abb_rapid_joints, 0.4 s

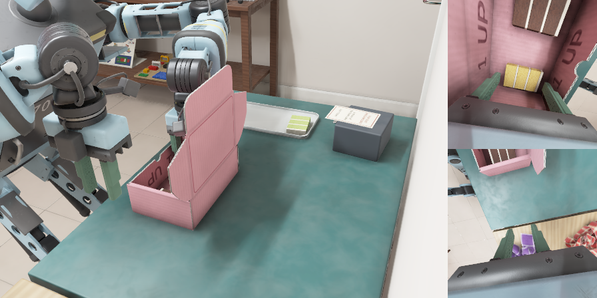R joints 140 50 -84 95 102 -106 -43, 534 -292 198, 0 1 -100, 100 1 0, 36. L joints 130 16 -97 94 94 -84 -13, 512 24 42, 1 1 -100, -100 0 -1, 88. Torso joints 277. Base. Camera 942 -665 583, -39 75 -54, 90 43 -5
T_ROB_R: MoveAbsJ [139.6,50.1,-84.0,95.1,101.7,-105.9,-43.4], vmax, fine, tool0;
T_ROB_R: g_MoveTo 35.8;
T_ROB_L: MoveAbsJ [130.4,15.7,-97.0,93.5,94.2,-84.5,-12.8], vmax, fine, tool0;
T_ROB_L: g_MoveTo 88.2;
Set_torso [277.3];
Set_base [0.0,0.0,0.0];

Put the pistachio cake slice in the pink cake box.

T_ROB_R: MoveAbsJ [139.0,50.0,-83.6,95.1,101.3,-106.0,-43.3], vmax, fine, tool0;
T_ROB_L: MoveAbsJ [135.7,23.5,-92.1,100.5,99.5,-90.7,-13.2], vmax, fine, tool0;
Set_torso [279.0];
Set_base [-0.1,0.0,0.0];
